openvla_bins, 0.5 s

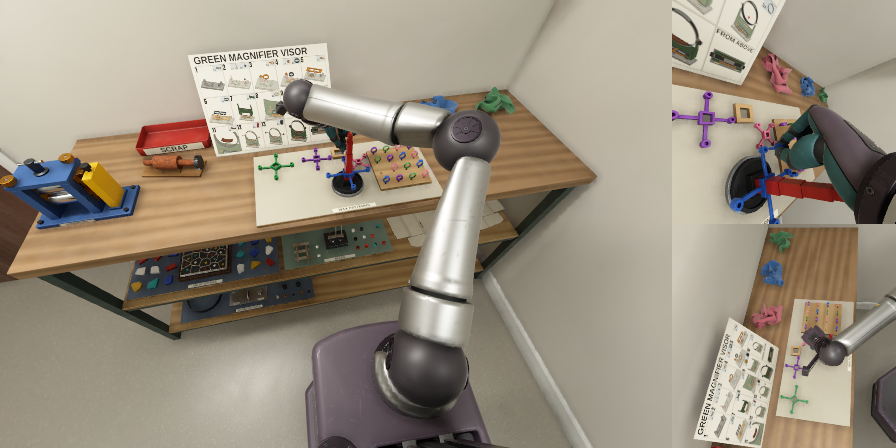R 22 -230 802, 27 62 74, 48 -75 46, 0, tips 15 40 124, 17 50 125, 7 45 63, -10 43 56, -22 42 51. Base. Camera 643, 0 -57 -82

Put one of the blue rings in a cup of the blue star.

129 128 128 128 128 128 0 128 128 128 128 128 128 128 128 128 128 128 128 128 128 128 128 128 128
